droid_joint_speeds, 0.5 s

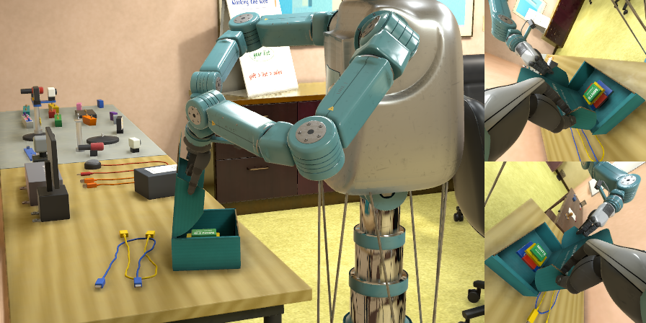R joints 93 38 -115 105 84 -26 -26, 458 -75 975, 27 0 -96, 2 100 1, 0, tips 15 38 123, 17 52 122, 7 45 63. L joints 44 39 -48 106 70 -66 -47, 456 121 974, 27 0 -96, -2 100 0, 0, tips 16 -34 124, 17 -48 123, 6 -44 72. Torso joints 397. Base. Camera 410 1787 1416, -4 -97 -23, -100 5 -2

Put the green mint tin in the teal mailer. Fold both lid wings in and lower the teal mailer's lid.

[-0.79, 0.27, 0.45, 0.56, -2.11, -0.40, 0.99, 1.00, 0.000, 0.000, 0.000, 0.001, -0.002, -0.001, 0.000, 0.000, 0.000, -0.59, 0.24, -0.01, 0.57, -0.96, 0.57, 0.16, 1.00, 0.000, 0.000, 0.000, 0.000, 0.000, 0.000, 0.000, 0.000, -0.010, 0.000, 0.000, 0.000, 0.000]
